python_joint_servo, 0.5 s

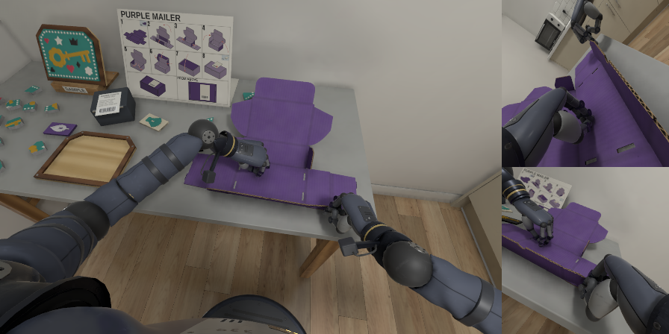R joints 13 59 -56 132 -7 -45 84, 411 -134 43, 24 38 -89, 95 10 30, 0, tips 21 44 81, 18 47 124, 6 44 75, -10 40 66, -23 39 60. L joints 31 30 -41 94 70 -60 -56, 522 70 18, 22 -13 -97, -9 98 -16, 0, tips 14 -41 121, 24 -47 124, 6 -50 125, -10 -41 60, -22 -40 55. Torso joints 701. Base. Camera 118 13 603, 58 11 -81, 19 -98 0
right.servo_j([0.220, 1.032, -0.979, 2.302, -0.121, -0.779, 1.469])
right.gripper.move(0.000)
right.move_thumb(0.021, 0.044, 0.081)
right.move_index(0.018, 0.047, 0.124)
right.move_middle(0.006, 0.044, 0.075)
right.move_ring(-0.010, 0.040, 0.066)
right.move_little(-0.023, 0.039, 0.060)
left.servo_j([0.538, 0.521, -0.714, 1.638, 1.228, -1.055, -0.979])
left.gripper.move(0.000)
left.move_thumb(0.014, -0.041, 0.121)
left.move_index(0.024, -0.047, 0.124)
left.move_middle(0.006, -0.050, 0.125)
left.move_ring(-0.010, -0.041, 0.060)
left.move_little(-0.022, -0.040, 0.055)
torso.move(0.701)
base.move(0.000, 0.000, 0.000)

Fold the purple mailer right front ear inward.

right.servo_j([0.738, 0.718, -1.168, 2.198, 0.470, -1.275, 1.131])
right.move_index(0.017, 0.048, 0.124)
right.move_middle(0.006, 0.043, 0.075)
right.move_little(-0.022, 0.039, 0.060)
left.servo_j([0.530, 0.518, -0.721, 1.618, 1.223, -1.049, -0.996])
left.gripper.move(0.001)
left.move_thumb(0.015, -0.042, 0.122)
left.move_index(0.025, -0.050, 0.126)
left.move_middle(0.006, -0.048, 0.125)
left.move_little(-0.021, -0.040, 0.054)
torso.move(0.700)
